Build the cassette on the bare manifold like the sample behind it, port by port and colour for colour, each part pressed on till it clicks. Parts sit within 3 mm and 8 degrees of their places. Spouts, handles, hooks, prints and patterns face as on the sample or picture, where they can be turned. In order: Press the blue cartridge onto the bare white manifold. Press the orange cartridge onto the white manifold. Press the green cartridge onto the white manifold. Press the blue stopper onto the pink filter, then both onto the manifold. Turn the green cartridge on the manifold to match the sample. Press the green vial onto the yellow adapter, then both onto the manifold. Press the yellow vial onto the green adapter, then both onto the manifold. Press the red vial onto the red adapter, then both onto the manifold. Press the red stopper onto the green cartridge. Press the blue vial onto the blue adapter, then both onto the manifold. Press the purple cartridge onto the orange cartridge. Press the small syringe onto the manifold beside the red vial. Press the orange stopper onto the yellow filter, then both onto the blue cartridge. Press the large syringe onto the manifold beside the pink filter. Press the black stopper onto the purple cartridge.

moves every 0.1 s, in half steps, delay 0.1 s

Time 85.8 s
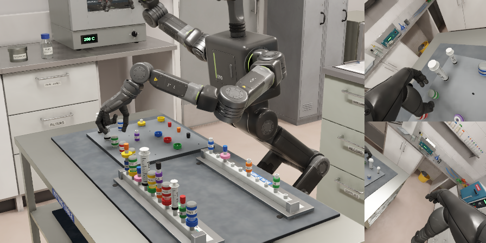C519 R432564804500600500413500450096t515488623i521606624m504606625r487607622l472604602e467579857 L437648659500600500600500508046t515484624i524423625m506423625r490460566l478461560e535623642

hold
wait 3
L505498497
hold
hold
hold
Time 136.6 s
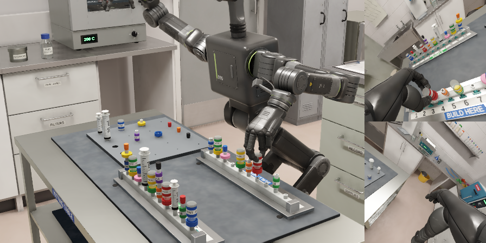C519 R432564803500600500413500450096t515488623i521606624m504606625r487607622l472604602e467579857 L547638573498600499573502568015t514469624i524440626m506439625r490457556l478458551e622610640

L499504503
L498504501
L500506500
L502514499
L502524499502500499500
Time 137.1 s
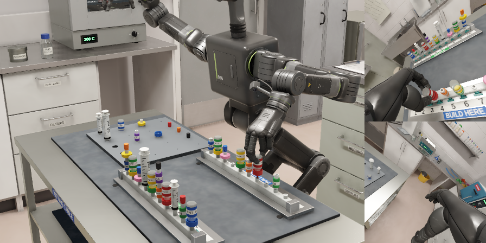C519 R432564803500600500413500450096t515488623i521606624m504606625r487607622l472604602e467579857 L547640573498600498571503570015t514469624i524440626m506439625r490457556l478458551e623610641

L502522499t503479492i498512495m500510495
L502520499503500496500t503476491i497513495m500511495
Lt504473490i497514495m500512495
L503518496i497513495
hold
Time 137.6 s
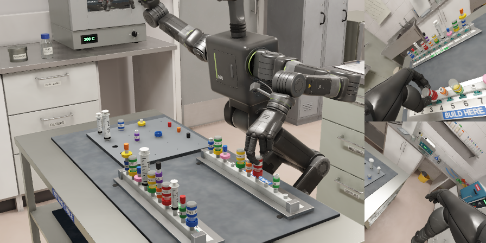C519 R432564804500600500413500450096t515488623i521606624m504606625r487607622l472604602e467579857 L547641574498600498571503570014t513469624i524441625m506439624r490457556l478458551e623610641

hold
L504528498503498496500t505472489m499513495
L504538495503496496500t505471488i498514494
L504544495504496495500i498514495
L506548495
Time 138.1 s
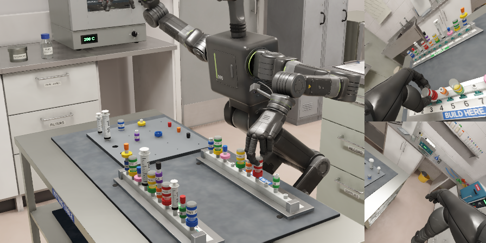C519 R432564805500600500413500450096t515488623i521606624m504606625r487607622l472604602e467579857 L547642573498600498570503571014t513468623i524440625m506439624r490457556l478458551e623610641

hold
L506540495504500494500
hold
L505540497
L505540497
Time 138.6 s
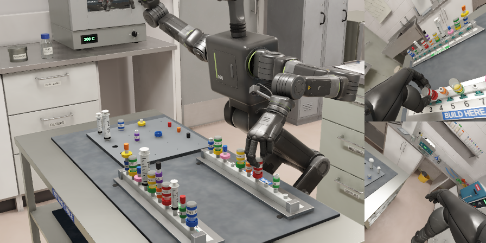C519 R432564805500600500413500450096t515488623i521606624m504606625r487607622l472604602e467579857 L547643573498600498570503571014t513468623i525440625m506439624r490457556l478458551e623610640

L505534497
L504522500502500499500
L501510502500500500500
L499500503500500500500
L498494501
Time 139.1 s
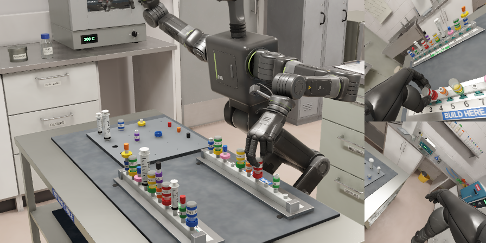C519 R432564804500600500413500450096t515488623i521606624m504606625r487607622l472604602e467579857 L547642573497600498570504571014t513468623i525440625m506439625r490457556l478458551e623610641

hold
L499496503t504475491i497513495m500512495
Lt503480494i497510496m500510496
hold
Lt503482494i498509497m499509496
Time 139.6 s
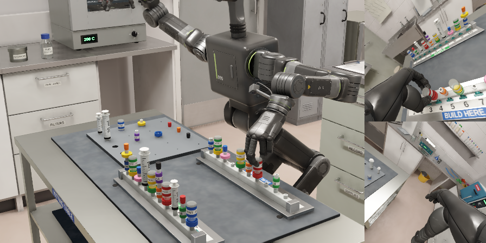C519 R432563803500600500413500450096t515488623i521606624m504606625r487607622l472604602e467579857 L547642574498600498570503571015t513469624i524440625m506438625r490457556l478458551e624610641

Lt501491498i500504499m500504499
L500498500t500500499i501500500m501500500
Lt500501500i500499500m500499500
L498500501t500501500i500498500m500498500
Lt500501500i499498500m500498500
Lt500503500i500496500m500496500
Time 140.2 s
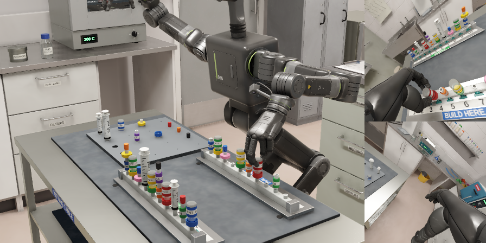C519 R432563803500600500413500450096t515488623i521606624m504606625r487607622l472604602e467579857 L547642573498600498570503571019t513471624i525438626m506436625r490457556l478458551e623610641

L499490503t501508500i500490500m500491500r500502504l501502503
L499476503i500491500l501503504
L492464515500498500500t501505500r500502507l500501503
L482458536500496500500t501502500r500500504l500501502
L468462566500496500500r500500504l500500502
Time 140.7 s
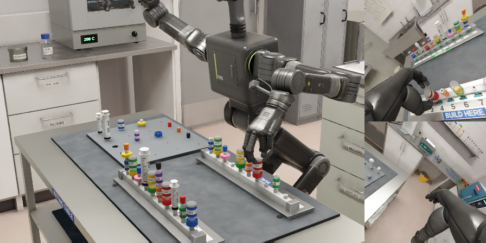C519 R432564803500600500413500450096t515488623i521606624m504606625r487607622l472604602e467579857 L546637575498600498569503572037t514479624i524428626m506427625r490459562l478460555e623610641

L456474590500496500500
L450486604502494499500r500500502l500500502
L449494607502494499500r500500502
L447500608502496499500l500500502
L449504607502496499500r500501501
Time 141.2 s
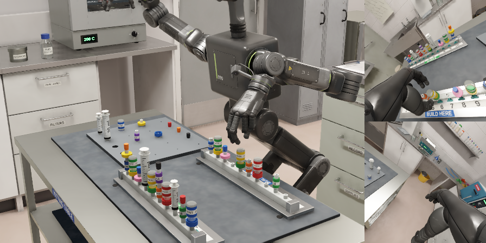C519 R432564804500600500413500450096t515488623i521606624m504606625r487607622l472604602e467579857 L535632599498600498566503575037t515480624i524427626m506427625r490459565l478460557e623609641

L449506607502494499500
L449508607502494499500l501500501
L448510605502494499500
L449512607502494499500
L448512605l500501501e422490466
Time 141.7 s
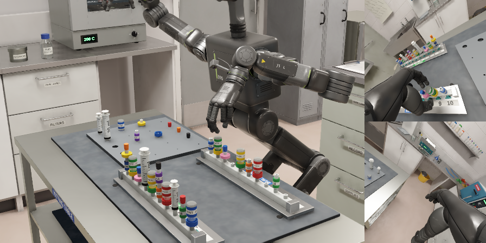C519 R432564804500600500413500450096t515488623i521606624m504606625r487607622l472604602e467579857 L522635626499600498562502578038t515480624i524427626m506427625r490460566l479460559e611608634

L449514607502496499500e406486470
L450514604502494499500e392486472
L451516606502494499500e378488477
L450516604502494499500e369482486
L450518604502494499500e361480497
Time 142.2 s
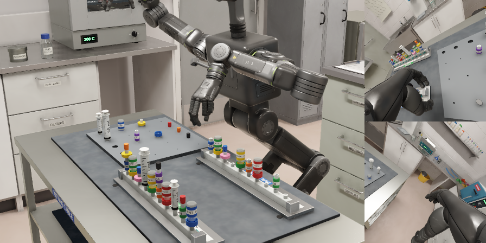C519 R432564804500600500413500450096t515488623i521606624m504606625r487607622l472604602e467579857 L510638651499600499559502581038t515480624i524427626m506427625r490460566l479461560e590606629

L450520604502494499500e358466512
L451520606e362444528
L452520603500494500500e367428543
L454522602502494499500e370424562
L454524602502494499500e376426579
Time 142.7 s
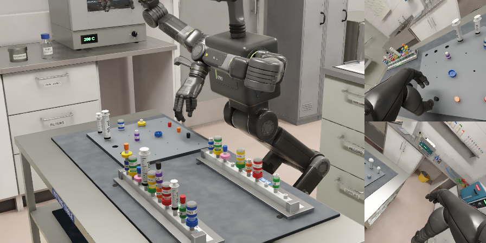C519 R432564804500600500413500450096t515488623i521606624m504606625r487607622l472604602e467579857 L495644680500600499554501584038t515480624i524427626m506427625r490460566l479461560e548591637

L454528600502494499500e385438588
L460526588e407448586
L468528575503496501500e426466579
L478522549e450486552
L488520529
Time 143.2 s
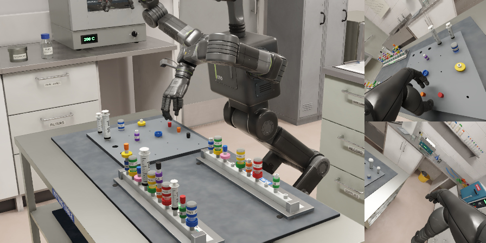C519 R431564804500600500413500450096t515488623i521606624m504606625r487607622l472604602e467579857 L485651703500600500551500586038t515480624i524427626m506427625r490460566l479461560e525580656

L497512511
L502506504500500500500
hold
hold
hold
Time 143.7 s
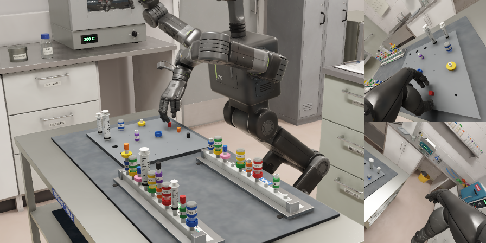C519 R432564804500600500413500450096t515488623i521606624m504606625r487607622l472604602e467579857 L483654705500600500550500586038t515480624i524427626m506427625r490460566l479461560e523581658

hold
hold
L504498498
L505498497
hold
hold
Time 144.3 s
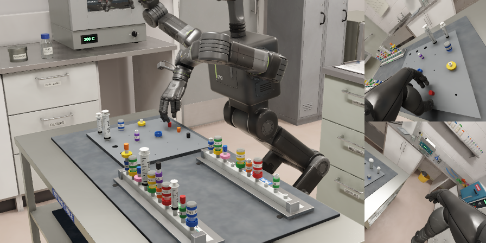C519 R432564804500600500413500450096t515488623i521606624m504606625r487607622l472604602e467579857 L484654705500600500550500586038t515480624i524427626m506427625r490460566l479461560e523581657

hold
L502498499
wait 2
L499506498t500496500i499506500m500505500
L497514499
L499520498t500496500i500506500m500505500
L499522498t500496500i500506500m500505500
L501516497i500506500m500505500
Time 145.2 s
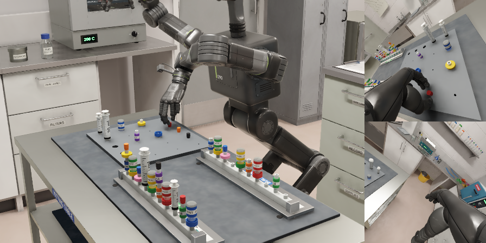C519 R432564804500600500413500450096t515488623i521606624m504606625r487607622l472604602e467579857 L483658705500600500550500586026t515475624i524435626m506433625r490460566l479461560e522583657

L502508499t500496500i500506500m500505500
L502502499t500496500i500506500m500505500
Lt500496500i500506500m500505500
Lt500496500i500507499m500505499
Lt500496500i500507499m500506500
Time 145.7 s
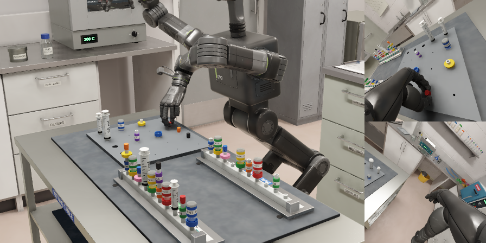C519 R432564804500600500413500450096t515488623i521606624m504606625r487607622l472604602e467579857 L483659705500600500550500586011t515469624i524445626m506442625r490460566l479461560e521584658

Lt500496500m500505500
Lt500501500i499500500m500505500
Lt500496499i499502499m500501499
L504492500t501489497i499505498m499503498r500500498l500499498
L504480500t501485495i499507497m499505497r500500497l501500497
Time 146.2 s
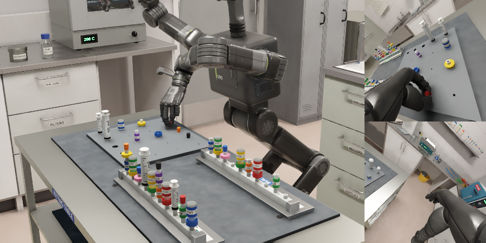C519 R432564804500600500413500450096t515488623i521606624m504606625r487607622l472604602e467579857 L483659705500600500550500586007t515468624i524447625m506445625r490460566l478461559e521584657

L508464489500502500500t501486496r500500497l501499497
L518452469500506500500i498507498m500507497r500500497l501499497
L531448442501508502500r500500497
L542450420501508502500t502487496i497508497r500500497l500500498e600476436
L548456406498510501500r500500497l500500498
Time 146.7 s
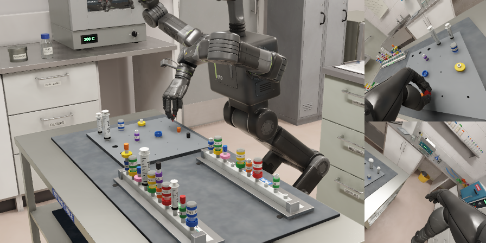C519 R432564804500600500413500450096t515488623i521606624m504606625r487607622l472604602e467579857 L488648695500600500554500584005t514466624i524448626m506445625r490460561l479460555e536578648

L550462400498510501500t503485496m499508496l500500498
L552468399498510501500t503483494i498509496m499509495r500499497l500499498
L552472399500510500500t503482494l500499498e646528448
L552474399500510500500e650538459
L554474398498510501500r499499499l500499499e650548473
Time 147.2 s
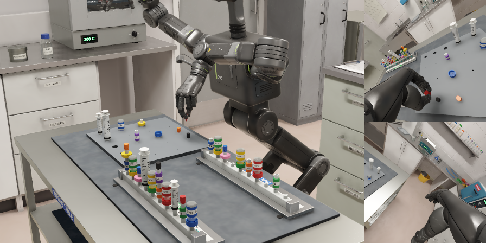C519 R432564804500600500413500450096t515488623i521606624m504606625r487607622l472604602e467579857 L501640669499600500562501579004t514466624i524448625m506445625r490459557l478459552e572584632

L553476397498510501500l500499499
L551480398498510501500
L550482396498510501500r500498499
L551482398498510501500
L552482395498510501500
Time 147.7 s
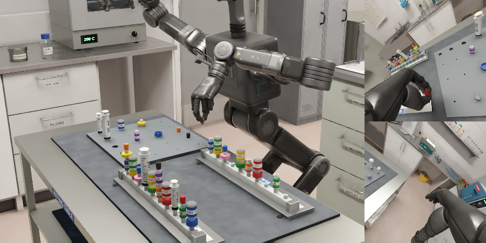C519 R432564804500600500413500450096t515488623i521606624m504606625r487607622l472604602e467579857 L514635642498600499569502573004t514466624i524449625m506445625r490457556l478458551e605601633

L551482398498510501500
L551484398498510501500
L553486397498510501500
L552488395498510501500
L550488396497510499500e524526517
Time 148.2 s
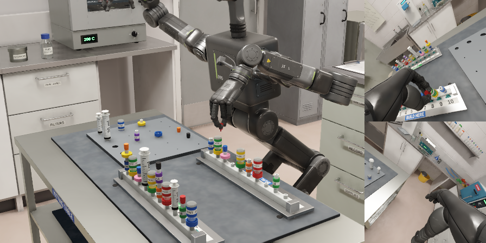C519 R432564804500600500413500450096t515488623i521606624m504606625r487607622l472604602e467579857 L528631616497600499575503567004t514466624i524449625m506445625r490457556l478458551e621612639

L550490396497510499500e514520511
L549492398498512501500e505516506
L551492398498510501500
L550494396498510501500
L550498396497510499500
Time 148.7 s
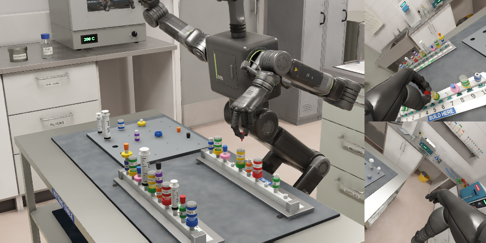C519 R432564803500600500413500450096t515488623i521606624m504606625r487607622l472604602e467579857 L541629589496600499580504559004t514466624i524449625m506445625r490457556l478458551e622615640

L550498396497510499500
L551502398498510501500
L548508401498510501500t504483494
L544516410497508499500
L538522425497508499500
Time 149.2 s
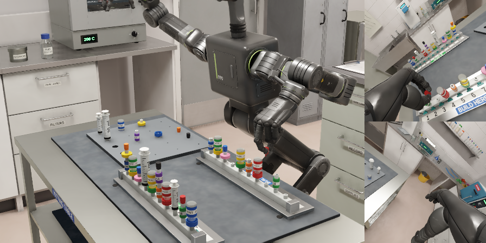C519 R432564803500600500413500450096t515488623i521606624m504606625r487607622l472604602e467579857 L554631563496600499585504552004t515466624i524448625m506445625r490457556l478458551e616609636

L527524448
L513522473498502501500
L504516491
hold
L501500502
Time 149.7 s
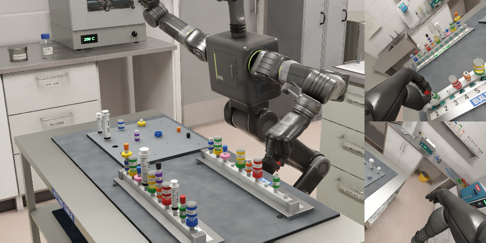C519 R432564803500600500413500450096t515488623i521606624m504606625r487607622l472604602e467579857 L557637556495600498587505550004t515466624i524448625m506445625r490457556l478458551e612607635

hold
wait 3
L496498505
hold
L497496504
hold
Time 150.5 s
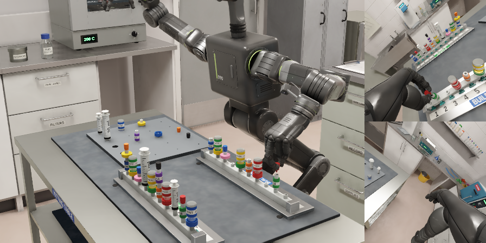C519 R432564803500600500413500450096t515488623i521606624m504606625r487607622l472604602e467579857 L557637556496600498587505550004t515466624i524448625m506445625r490457556l478458551e613607635

hold
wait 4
L498502501499500498500
L496506502496500497500
L497506504
L499506503
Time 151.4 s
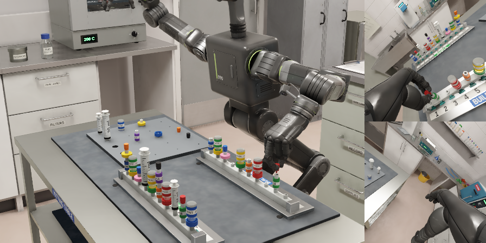C519 R432564803500600500413500450096t515488623i521606624m504606625r487607622l472604602e467579857 L557638556497600496587505550004t515466624i524448625m506445625r490457556l478458551e613607635

L499508503
L498510501
L498508501
hold
hold
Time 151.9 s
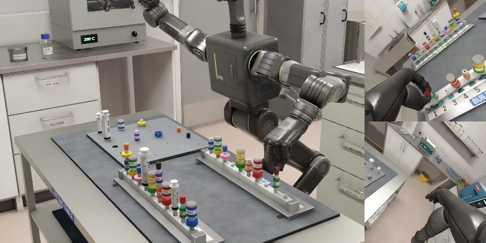C519 R432564803500600500413500450096t515488623i521606624m504606625r487607622l472604602e467579857 L557640556497600497587505550004t515466624i524448625m506445625r490457556l478458551e614608635

hold
L503512501501500497500
L506524499503500496500
L510532497
L511538495503500496500
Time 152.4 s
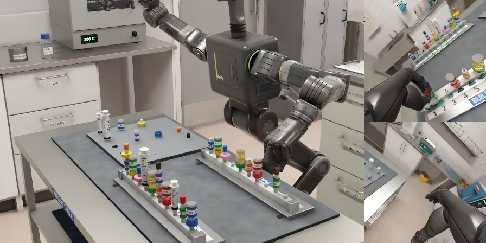C519 R432564804500600500413500450096t515488623i521606624m504606625r487607622l472604602e467579857 L557641556497600497587504550003t515466624i524449625m506446624r490457556l478458551e613608635

L509538495t502483494
L509536495504498495500
hold
hold
hold
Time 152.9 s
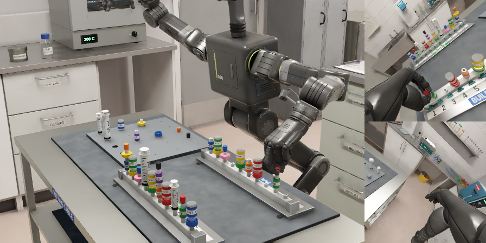C519 R432564804500600500413500450096t515488623i521606624m504606625r487607622l472604602e467579857 L557641556497600497587504550003t514466623i524449625m506446624r490457556l478458551e613608635

L507522496501500497500
L504512498500502500500
L500502500
L496494502500500500500
L496494502
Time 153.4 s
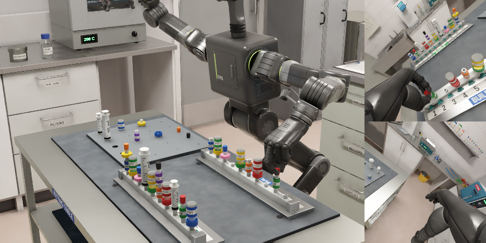C519 R432564803500600500413500450096t515488623i521606624m504606625r487607622l472604602e467579857 L557641556497600497587504549004t514466624i524449625m506446625r490457556l478458551e613608635

hold
hold
L499494503
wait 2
L499496503t501491498i499505499m500505498
L499498503t499500500i500501500m500501500
Lt500501500i500499500m500499500
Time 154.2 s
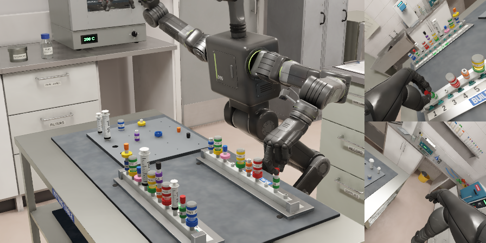C519 R432563803500600500413500450096t515488623i521606624m504606625r487607622l472604602e467579857 L557640556497600497587504549005t514466624i525448626m506445625r490457556l478458551e614608635

Lt500501500i500498500m500498500
Lt500501499i500497499m500498499
L500496500t500502499i500497499m500497499
L499484503t500508500i501487500m500489500r500502504l501502502
L493470508500498500500t501514501i499479500m500484500r500501504l500501503
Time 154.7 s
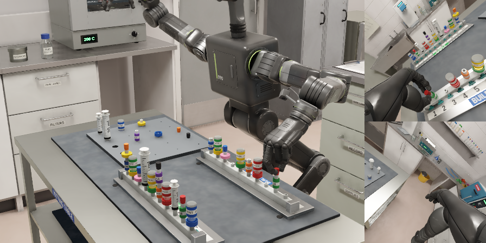C519 R432564803500600500413500450096t515488623i521606624m504606625r487607622l472604602e467579857 L557640556497600497587504549010t514468623i525445625m506442625r490457556l478458551e614608635

L476462528500496500500t501515501i499481500m500484501r500502507l501502506
L457464551500494500500t501509500l500501504
L441470573500490500500t500503500r500500503
L432478586502488499500r500500502l500500502
L427486594502490499500r500500502
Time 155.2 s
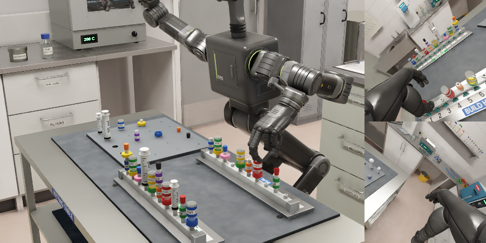C519 R432564803500600500413500450096t515488623i521606624m504606625r487607622l472604602e467579857 L547632567497600496584504554046t515484624i524423625m506423626r490459563l478460557e617610637

L426492592502490499500
L424496593502490499500r500500502l500500501
L424498593502490499500
L426498592503490501500
L426500592503488501500
